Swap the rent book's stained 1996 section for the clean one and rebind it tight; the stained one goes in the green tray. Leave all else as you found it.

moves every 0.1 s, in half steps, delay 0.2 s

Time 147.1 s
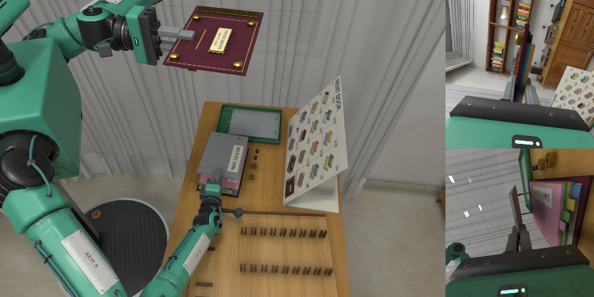C551 R491727412515508599498600492004e446684281 L484592397597501477498600497019e443607500

R496510502
R498508500
hold
R498498502
hold
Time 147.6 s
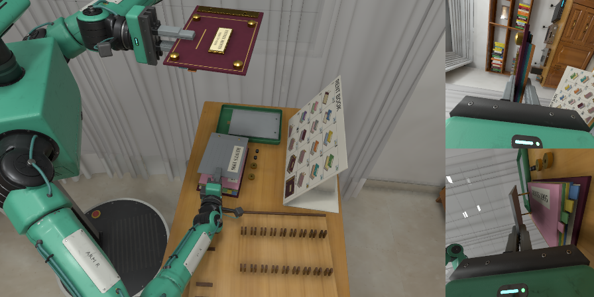C551 R492728413515508599498600492004e447685282 L484592397597501477498600497019e443607499

hold
R498502502498500500500
R498508502494500500500
R498512502494500502500
R498510502494500502500
R498506502
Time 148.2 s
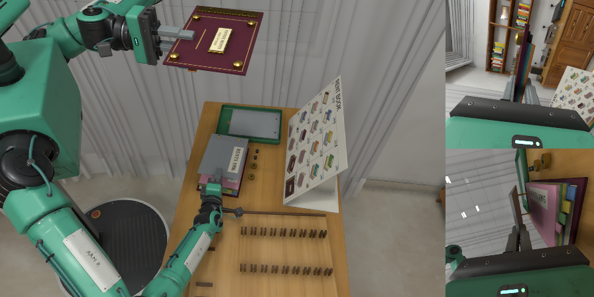C551 R492730413514511598498599490004e447685282 L483592397597501477498600497019e443607499

R496502502496502500500
hold
hold
hold
hold
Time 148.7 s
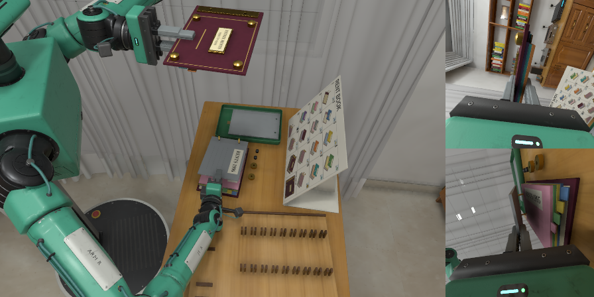C551 R492732413515514598497599486004e448684283 L483592397597501477498600497019e443607499

hold
R500498500
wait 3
R498502500498502500500
R498508502496502500500
R498512502492502500500
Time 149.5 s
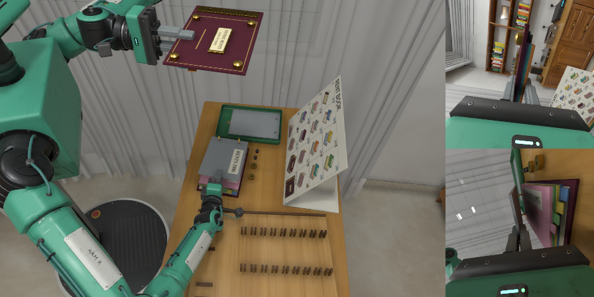C551 R492732413514514598497599486004e449684283 L483592397597501477498600497019e443607499

R500508502492500500512
R500500502494500500500
R498492502492500498517
R496494504484500499500
R496502502476500503514
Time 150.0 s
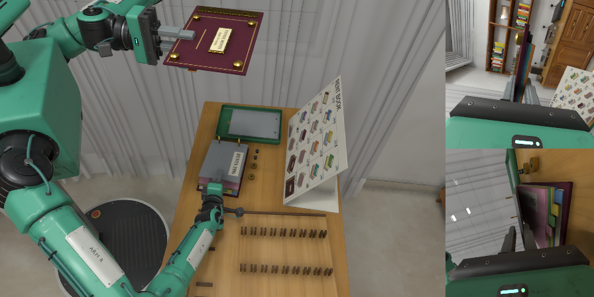C551 R492734413514519597496598481026e450682284 L484592397597501477498600497019e443607499

R498508502472500505500
R498508498470500503506
R496504488476502503500
R493500478486502501504
R489498470494500500500
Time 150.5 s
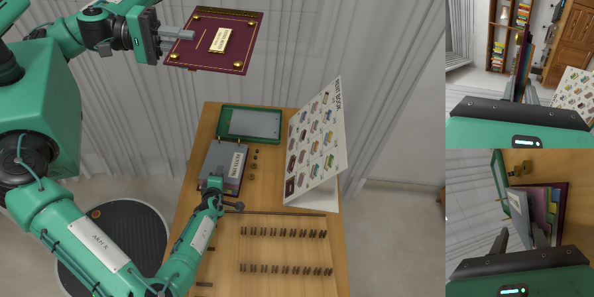C551 R492735413513541590494591460048e458669286 L484592397597501477498600497019e443607499

R489496468498498500503
R489496470
R491496474
R493496486
hold
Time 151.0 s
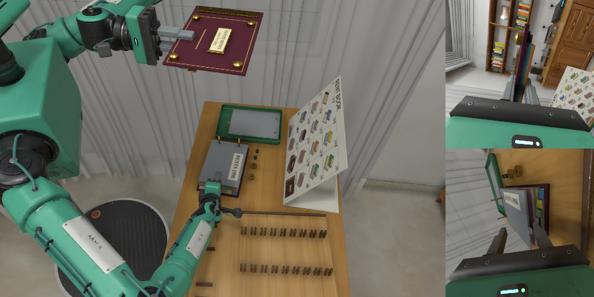C551 R490735405513544589493590456055e457662283 L483592397597501477498600498019e443607499

hold
hold
R498498500
hold
hold
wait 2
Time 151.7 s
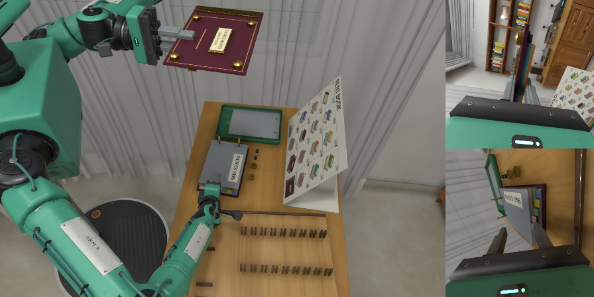C551 R490735404513544589494590456055e456661281 L483592397597501477498600497019e443607500

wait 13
R488492496502512500509
R482486489504522498500
R479484483506528498521
R479482483506528498500
R481484485506526496500
R482484487506526496500
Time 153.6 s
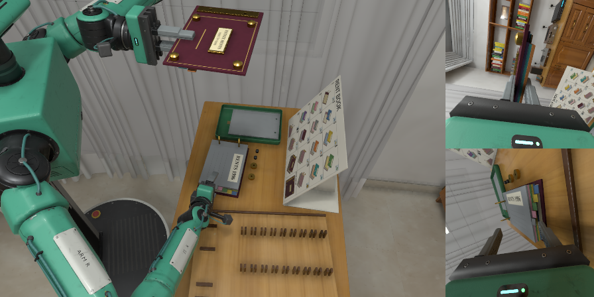C551 R487733401527542587487591460076e447669275 L483592397597501477498600498019e443607499

R482484487506526496508 L496498504
R480484489508532496500e430566491 L494516502
R478484493508540494500e434572504 L494536502
R478486497508546494508e433584518 L494560504498500496500
R478486501506550492500 L494582506496500498500
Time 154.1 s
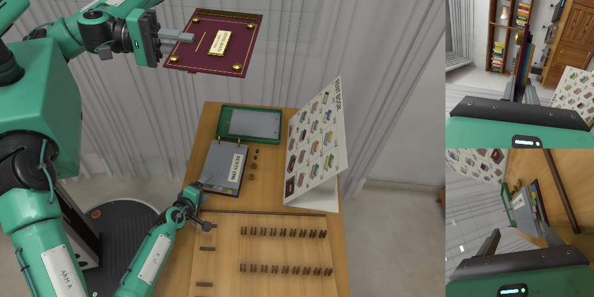C551 R482729397550536579480593470084e427686268 L483595397597501477499600498019e443608500

R478490505506552490507 L492600504496500498500
R476490507506554490500 L490606502496500498500e518562499
R474492509506554492507 L490606502496500498500e516562501
R472490509506554492500 L490604506496500498500e514566503
R472492509506550492504 L492604512496500498500e510566510
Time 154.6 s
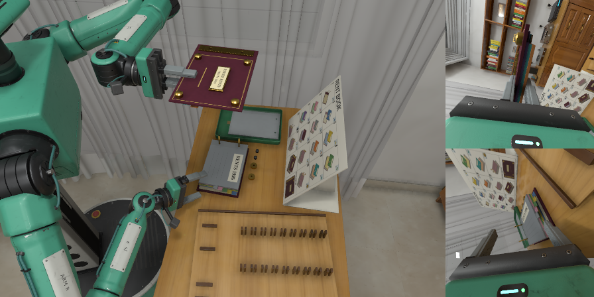C551 R477727397582528550476596486106e410711278 L482620397597500477498600493019e448621500

R472494509504544492500 L493604518e503562514
R480494509502530494500 L497602526498500498500e499564528
R490496506500516498500e481524539 L499600534e493562534
R496498504e495512516 L501596540e487558540
R496500502500500500500e500508504 L500596544e482556543
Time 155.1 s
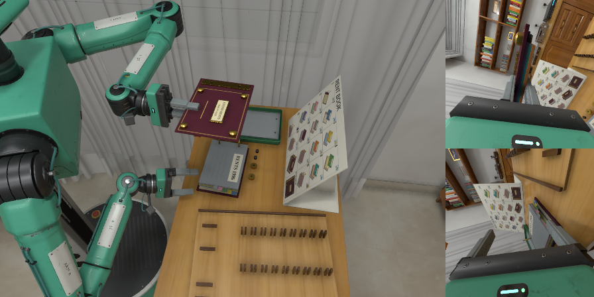C551 R472725398596522517478598498110e394731300 L481649401597500477498599490019e450639502

R498496502 L500592546e480550545
L500594548e476552543
L502594548e474550543
L502594548e473550541
L500596546e473550535
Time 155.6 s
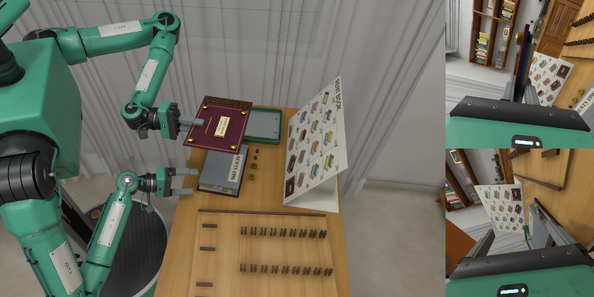C551 R472726398596522516478598498110e393733302 L482675413597500477497599490019e445654513

L500596544e473548531
L501592538e475546523
L501588528e480548511
L499586518e486548499
L498584508e490548490
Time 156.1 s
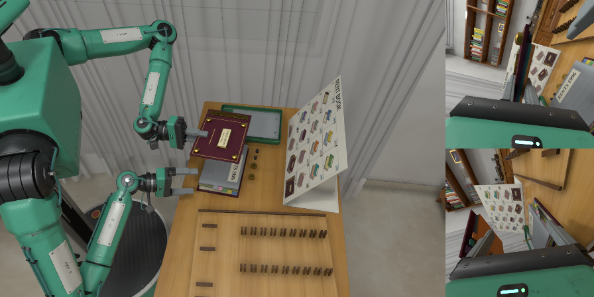C551 R472726398596522516478598498110e393733302 L483702424597500477497599490019e437667522

L498576502e493544486
L498564502e492538488
L496540502e494526492
L496514502
hold
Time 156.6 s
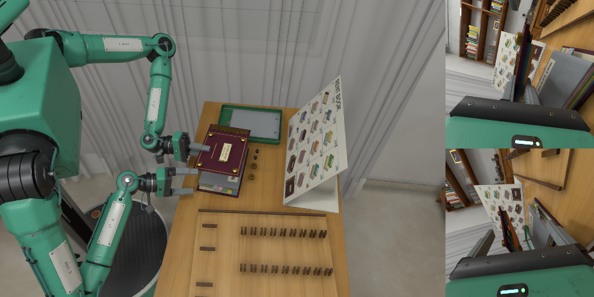C551 R472726398596522516478598498110e393732302 L483723426597501477497599490019e434679521

hold
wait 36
L498500500
L498506500
L498508500
L498506500
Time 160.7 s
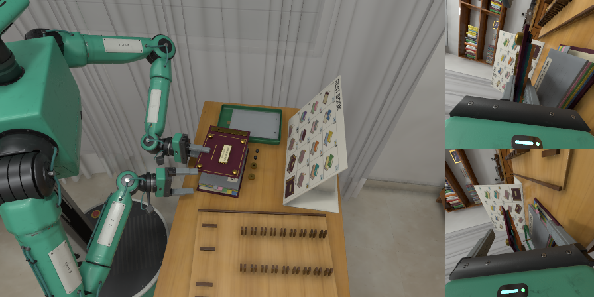C551 R472726398596522516478598498110e393732302 L483724426597501477497599490019e434680520

L498506500
L498506500
L498506500
L498504500
L498502500
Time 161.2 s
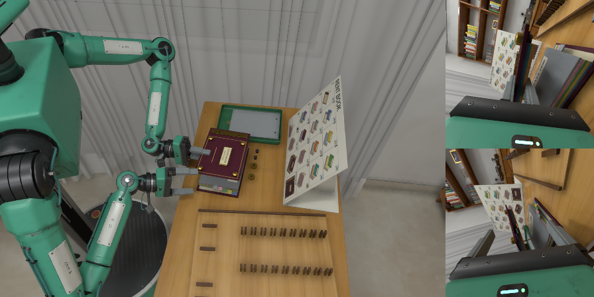C551 R472726398596522516478598498110e393732302 L483728426597501477497599490019e433682519

hold
hold
hold
R506492510494500500500 L498504502
R513486518488500502500 L498514502e502506492
R517484523484500503500 L498520502
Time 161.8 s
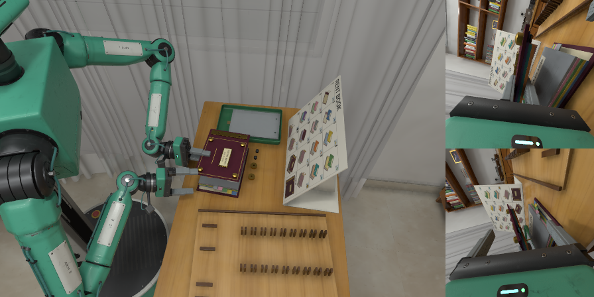C551 R472726398596522516478598498110e393732302 L483729426597501477497599490019e433683519

R517484523482500503500 L498516500
R515484521484500501500 L498516500
R513486518486500501500 L498516500
R508492512 L498514502500500496500
L498514502496500498500e486522503
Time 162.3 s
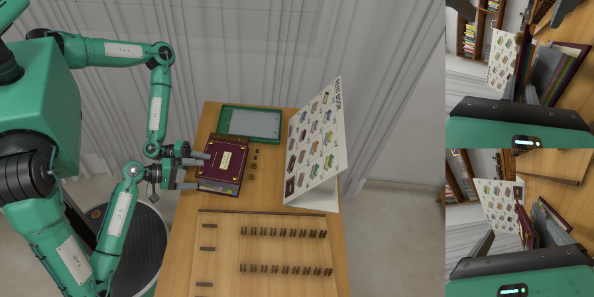C551 R477722403596526513476596485110e400736311 L483734426597501477497599490019e433686518

R500498500498498500500 L498510502492500500500e480526509
R498496500 L498496502494500498500e482520511
L498492502492500500500
L498492502492500500500
L498492502494500500500
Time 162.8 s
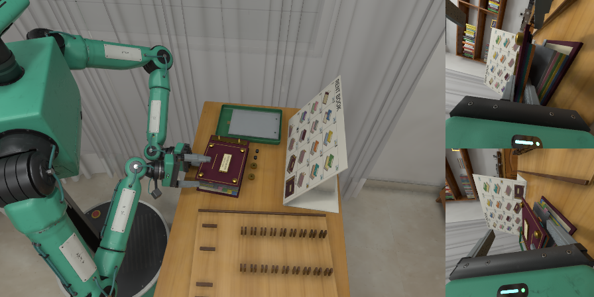C551 R478721405595527513476595481110e402736313 L483737426597500477497599488019e429690519

hold
hold
hold
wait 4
R512504502
R526508503
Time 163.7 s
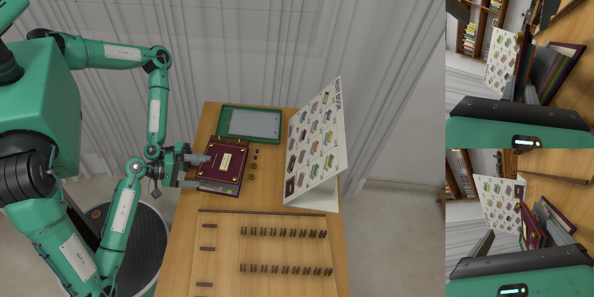C551 R478721405595527513476595481110e402736313 L483737426597500477497599485019e429691519

R534508503
R534508503
R532506505
R526502505
R514492505
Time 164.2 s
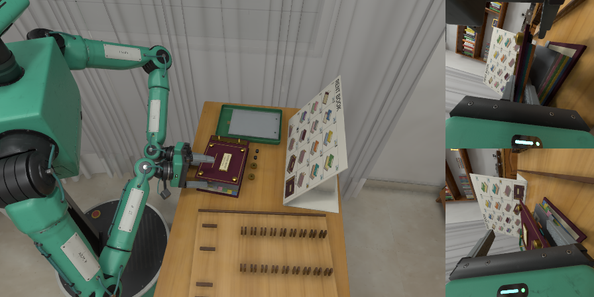C551 R486724406596527513476595481110e406736314 L483737426597500477497599485019e429691519

R502486504 L500498502498500500511
R498488502
hold
hold
L494498500
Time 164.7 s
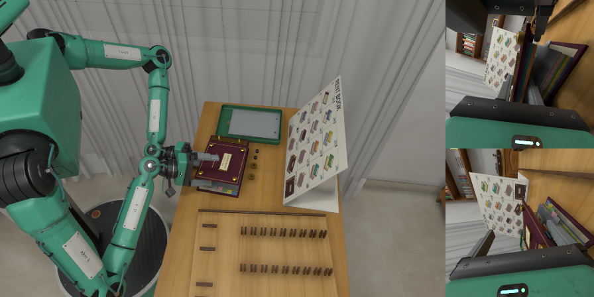C551 R489723406595527513476595481110e408736315 L483737426597499477497599484030e429691520

L482498503
L468498507
L458498508
L454498508e488506510
L458498508e490506508
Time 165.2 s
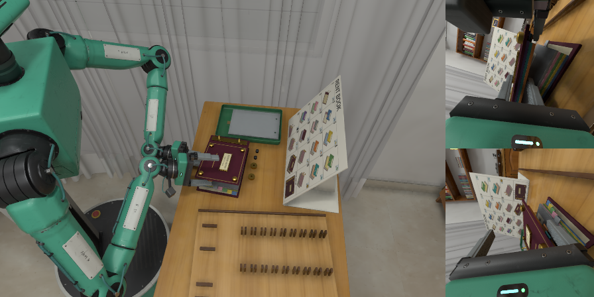C551 R489722406595527513476595481110e408736315 L479736427597500477497599484030e427692521

R498500500502500500500e506498498 L466498507e492504508
R496506498506500498500 L478486503
R496512494508500496500 L490472496
R496518494510500496500 L494466492
R496518492512500498500 L494466492
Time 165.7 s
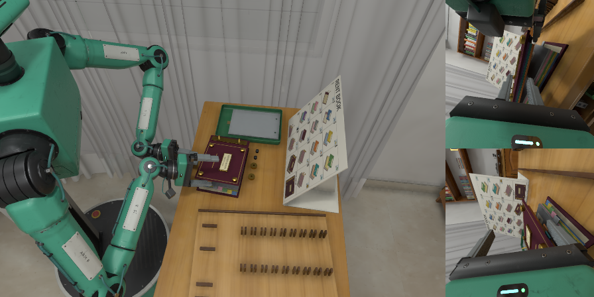C551 R488724406596526513476596484110e408735314 L471735429597500477497599484030e425693523

R496518492512500498500 L494468494
R496516492510500496500 L494470494e508488498
R496516494508500496500 L494480496e508490496
R496514496508500498500
R496510498
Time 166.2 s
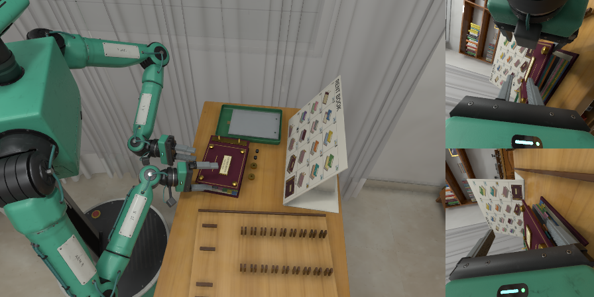C551 R488729404596522516479597493110e404735310 L470727427597499477497599484030e426690524

R496508498504500500500
hold
hold
hold
R476494497 L516478491
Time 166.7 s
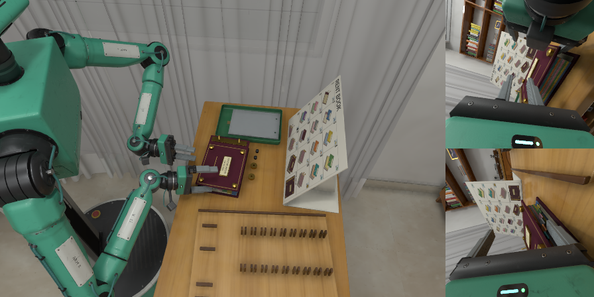C551 R488731404596521517479598497110e401735309 L470726427597499477497599484030e426690524

R454488492 L535460483500498502500
R443482484 L547462486493490514500
R445480478 L552478496485480527500e517490483
R453480472 L556494506479472537500e515496481
R465480469 L556504510478468543503e513502480
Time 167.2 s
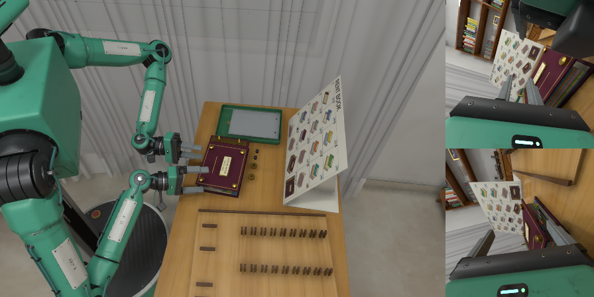C551 R479729401596521517479598497110e397735307 L478721425598505481491598480030e429687522

R479488479 L554510512476468545500e511506478
R492494494 L552510512476468545500e513502478
L550508510476468545500
L548508510476468545500
L546508510476468545500
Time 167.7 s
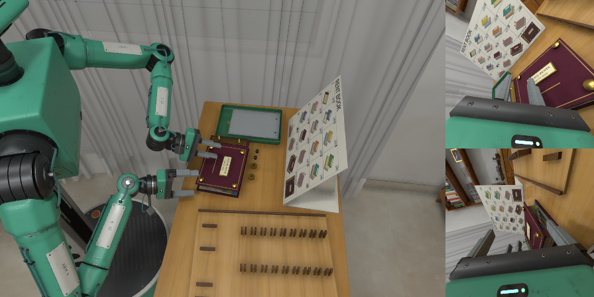C551 R473726396596521517479598497110e392732300 L493722427591542504464581454033e432687517

R498498500 L546508510476468547503
L546508508476468547500
L546506506476468545500e521494461
L546506504476468545500e526490453
L544504504478468543500
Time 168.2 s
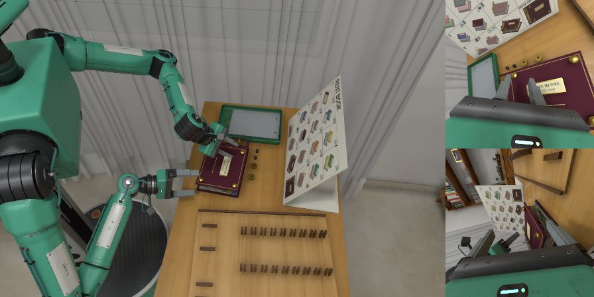C551 R473726396596521517479598497110e392732301 L506725430562577514454550427036e436688509

L542502504478468543500
L542500504476468545503
L542504504476468545500
L536512501479470541500
L526540501485478529500
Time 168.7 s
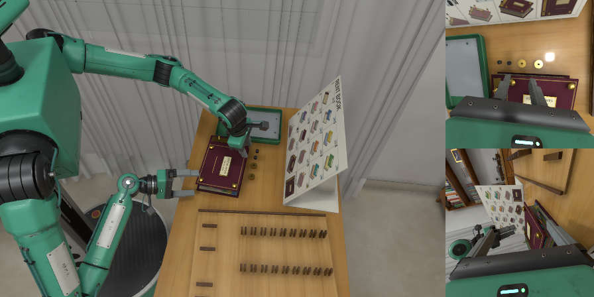C551 R473726396596521517479598497110e392732301 L518727431521598507465514407039e443686495

L518566501491488516500
L508572502
L500560502500498500500
L498532504
L498510502
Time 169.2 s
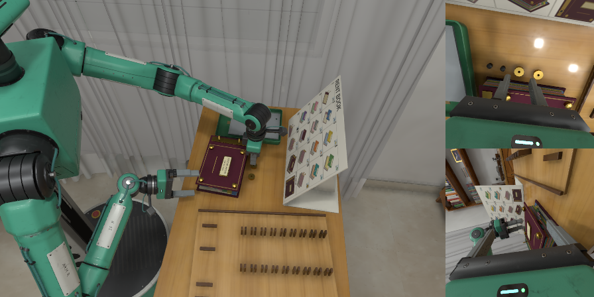C551 R473726396596521517479598497110e392732301 L524740430501600499477499403039e445686482

hold
hold
L500514502500500498497
L500532504500500498497
L498540502
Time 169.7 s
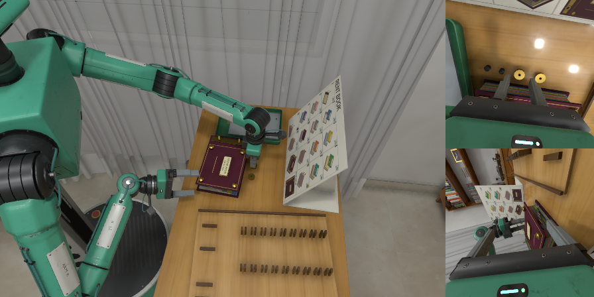C551 R473726396596521517479598497110e392732301 L524744430501600499477499403038e445688481

L498532500
L498518500
hold
hold
L496498502500500500464
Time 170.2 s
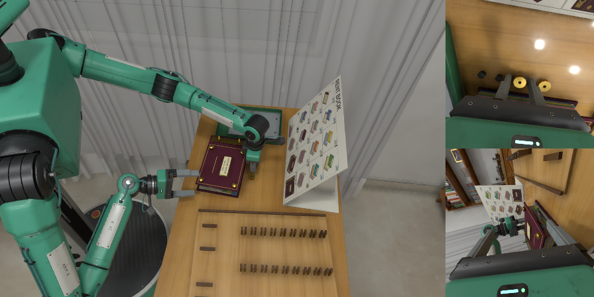C551 R473726396596521517479598497110e392732301 L524752431502600499477500403036e444690479

hold
hold
hold
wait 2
R498478502500502500465 L498468502
R502460506498502500460e521504515 L498438502e511474516
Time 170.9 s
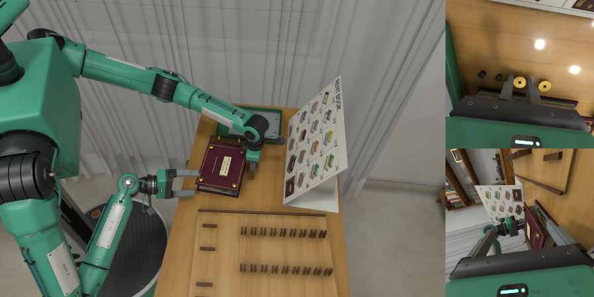C551 R473726396596521517479598497110e392732301 L524752431502600499477500403025e444691479

R513468514496496508460 L496408504
R525490523493490518460 L490400508500494500500
R533510529493484526469 L479420515498464502500
R535524533491482530472 L469450523498428502500
R537530531491482532500 L457474530498402502500
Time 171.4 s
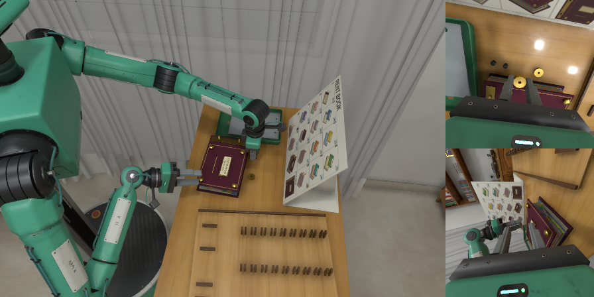C551 R477721400593530520471595493029e398733304 L523733432503600499482500402025e445685484

R535528531491482530490 L451482536498390502500e473540537
R531530527493484524500 L445488540498384502500e469544535
R525534521495488518500 L445488540498382502500e463548529
R516538513498494512500 L445488538498382502500e461552519
R510538508 L445488538498382504500e463548517
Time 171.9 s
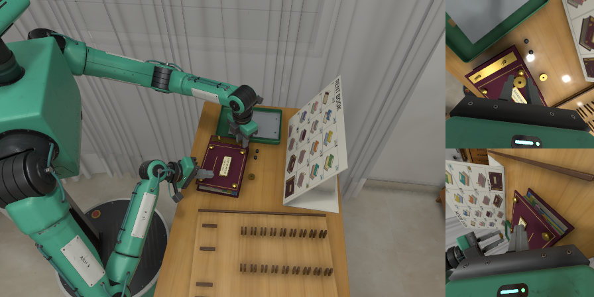C551 R487729407579553530451585481000e414731308 L512727440502600499569497428025e439693494

R504532504 L447490538500384504500e471520541
R500522502 L447488538500384502500e472508551
R498510500 L449488538500392502500e472508547
L453492532498404502500e471520527
L467492525498426502500e478520513
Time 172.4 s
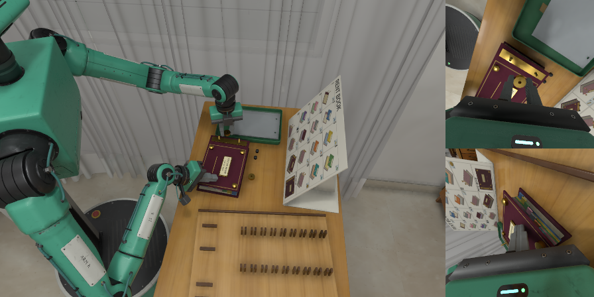C551 R489737409577556531448583479000e415731308 L497724450502600499597498526025e430702503

L481496515500454502500e488512506
L494498506500482500500e498502502
L498500500500496500500
hold
hold
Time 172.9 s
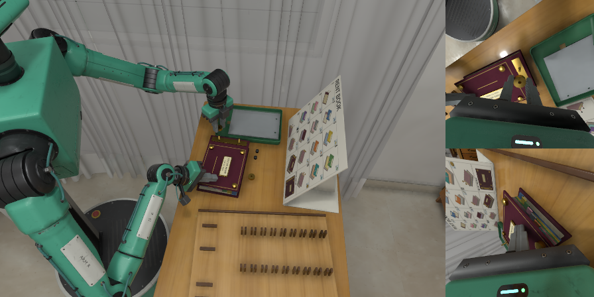C551 R489737409577555531448583480000e415731308 L492723455502600499575500566025e424706508

R498504500 L498518500
L496538502
L494542502
L496530502
L498522500
L498514500
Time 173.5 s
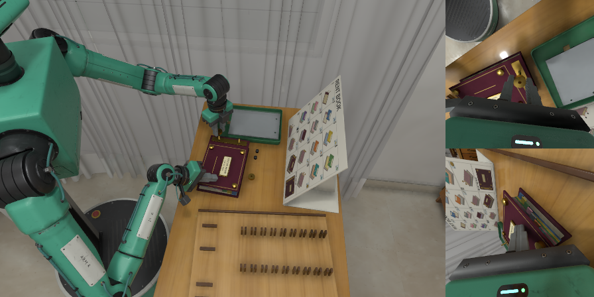C551 R489737409577556531448583480000e415731308 L491729455502600499575500566025e422708508

L498506500
hold
hold
hold
L500506500
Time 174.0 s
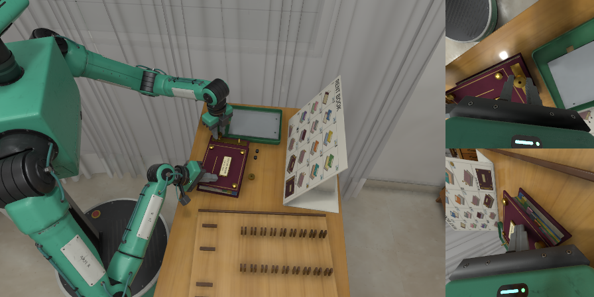C551 R489737409577556531448583480000e415731308 L491733455502600499575499566025e420710508

L498512500
L498516498
L498516498500508500500
L498510500502548498500e505482518
L500502500504592498500e515464533
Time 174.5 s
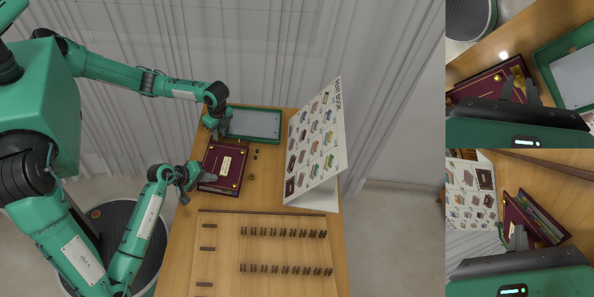C551 R489737409577556531448583480000e415731308 L491736455502600499575500566025e420711508

L500498500502616498500
L498498500502620500500
L498498500502622500500
L500496500502622500500e517456527
L498498500500618502500
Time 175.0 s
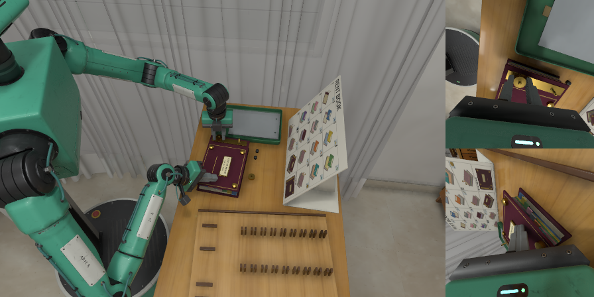C551 R489737409577556531448583480000e415731308 L491737455502600501599498483025e422703515

L500496500500620500500
L500496500502622500500
L500496500502620500500e515462517
L500496500502620500500
L500496500504620498500
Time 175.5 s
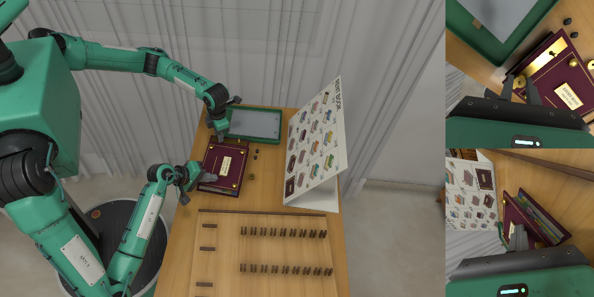C551 R489737409577556531448583480000e415730308 L491737455502600499529499404025e425694521

L498496500504622498500
L498496500504620498500e514464508
L498496500504620498500
L498496500504622498500
L500496500502622498500
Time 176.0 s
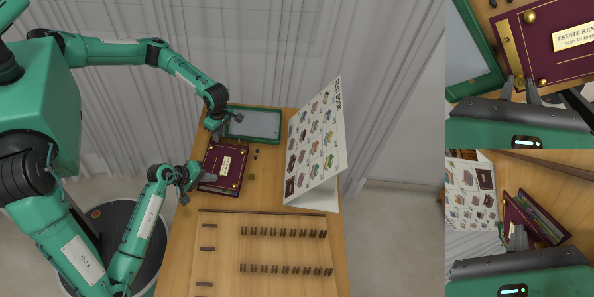C551 R489737409577556531448583480000e415731308 L491737455502600499428501430025e428685525

L500496500502620498500
L500496500502620498500e512468504
L500496500502620498500
L500496500502620498500
L500496500502620498500
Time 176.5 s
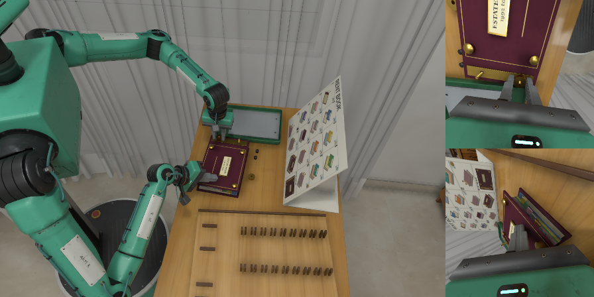C551 R489737409577556531448583480000e415731308 L491737455501600499406501533025e431678526

L500496500502622498500
L500496502502622498500e508474502
L500496502502620498500
L500496502502614498500
L500496502502580498500
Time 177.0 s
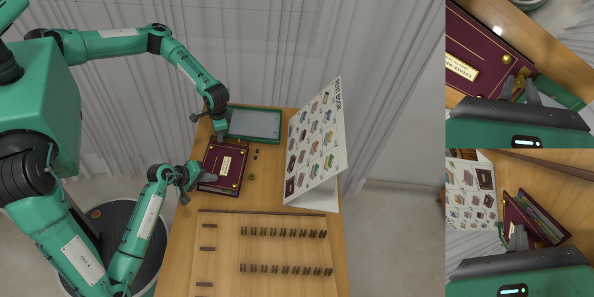C551 R489737409577556531448583480000e415731308 L491737455501600499488501599025e433672527

L500496502502536498510
L498496502502468498508
L496498500500410498500e498510498
L496500500498382500500
L498500500498378500500
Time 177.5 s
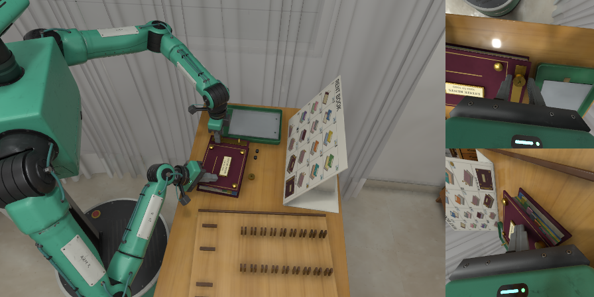C551 R489737409577556531448583480000e415731308 L491737455502600500515500599033e433669527

L498500500500376500500
L498498500500378500500
L498498500498378500500e496518496
L498500500498378500500
L500498500498378500500
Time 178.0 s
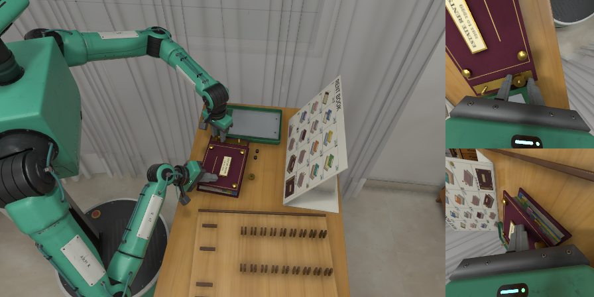C551 R489737409577556531448583480000e415731308 L491737455502600500418502557033e431675527

L498498498498378500500
L498500498498376500500
L498500500498376500500
L500500500498378500500e492526492
L498498500498380500500
